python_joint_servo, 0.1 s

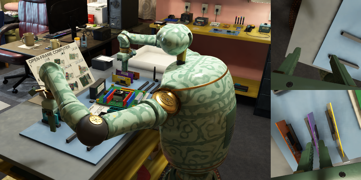R joints 115 47 -98 69 -121 113 -9, 607 -373 921, 0 -1 -100, 10 99 -1, 13. L joints 134 76 -99 106 -128 135 -10, 442 421 1003, 0 0 -100, 17 -99 0, 63. Torso joints 197. Base. Camera -240 1085 1595, 42 -80 -44, -88 -47 2
right.servo_j([2.000, 0.820, -1.711, 1.206, -2.108, 1.971, -0.163])
right.gripper.move(0.013)
left.servo_j([2.331, 1.327, -1.735, 1.846, -2.238, 2.355, -0.173])
left.gripper.move(0.063)
torso.move(0.197)
base.move(0.000, 0.000, 0.000)

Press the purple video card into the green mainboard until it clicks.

right.servo_j([1.957, 0.834, -1.699, 1.229, -2.106, 1.929, -0.130])
